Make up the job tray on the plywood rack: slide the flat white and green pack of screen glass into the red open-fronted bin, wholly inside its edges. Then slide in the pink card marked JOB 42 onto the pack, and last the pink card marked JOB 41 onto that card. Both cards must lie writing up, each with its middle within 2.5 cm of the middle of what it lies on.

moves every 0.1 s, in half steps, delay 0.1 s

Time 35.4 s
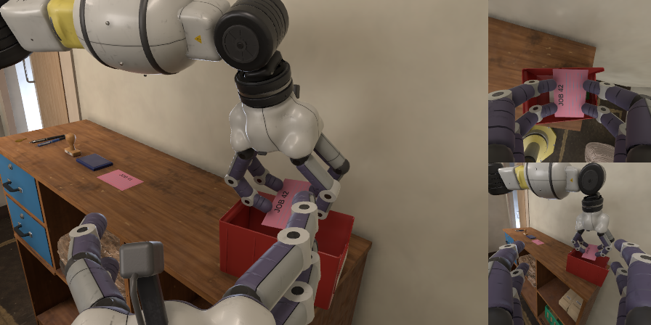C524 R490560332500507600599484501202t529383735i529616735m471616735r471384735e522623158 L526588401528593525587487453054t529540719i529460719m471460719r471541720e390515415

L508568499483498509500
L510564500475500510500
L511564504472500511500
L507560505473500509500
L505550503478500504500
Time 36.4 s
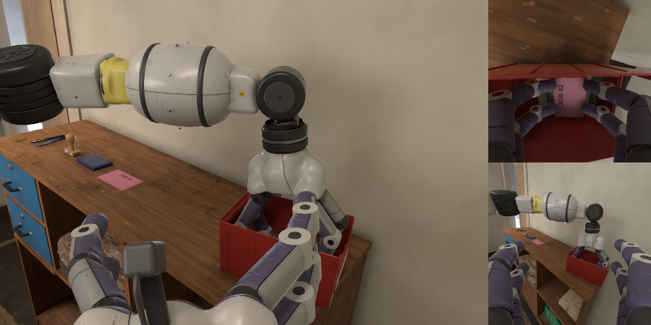C524 R490560332500507600599484501202t529383735i529616735m471616735r471384735e522623158 L529618401515599493589484458054t529540719i529460719m471460719r471541720e399540417

L500498500500500498500
hold
hold
L500498502
L500492500t500501504i500500503m500500503r500499503
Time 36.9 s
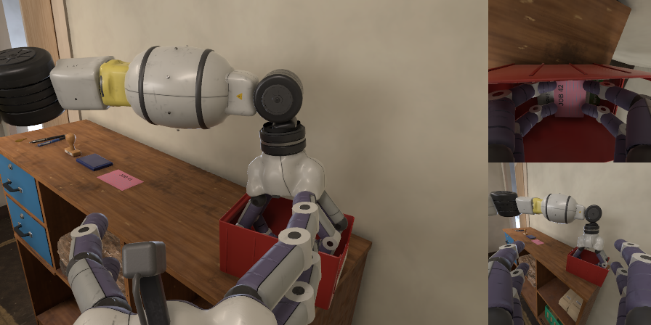C524 R490561332500507600599484501202t529383735i529616735m471616735r471384735e522623158 L529619401516598493589482458054t529540719i529460719m471460719r471541720e399540418

L498488500t500505510i500496510m500496510r500502508
L498488500t500506512i500498509m500498509r500505511
L498492500t500505509i500493510m500494510r500504509
L498494500t500502505r500505507
L500494500r500504505
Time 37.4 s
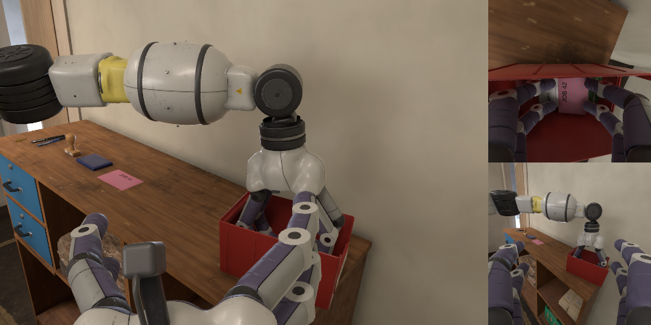C524 R490561332500507600599484501202t529383735i529616735m471616735r471384735e522623158 L529617401516598493589482458063t529545730i529456729m471456729r471545730e398539418

L500488500500500502500t500501501
L500466500503500506500t500502500r500500501
L500442498505502507500r500498498
L500424498511500504500
L495414497516500499500
